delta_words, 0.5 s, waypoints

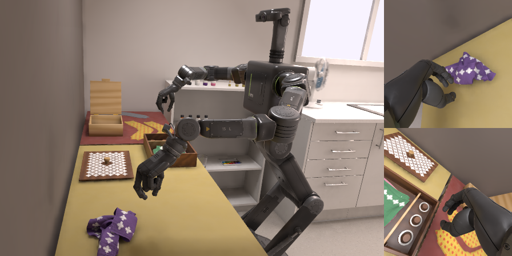R -114 382 1630, 0 100 -1, -97 -1 -25, 18, tips 15 30 124, 23 63 125, 7 63 125, -10 40 66, -22 39 60. L -94 454 837, -1 100 0, 87 1 50, 18, tips 15 -30 125, 24 -63 125, 6 -64 126, -10 -40 66, -21 -39 60. Base. Camera 587, 2 28 96, 100 -7 0

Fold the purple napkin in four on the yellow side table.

R left 6 down 2 near 8 tipaway 1 open 1t500500500i500500500m500500500r500500500l501501499 L left 6 down 8 near 8 tipaway 1 open 1t500500500i499499501m500500500r500500500l500500500 B588571500
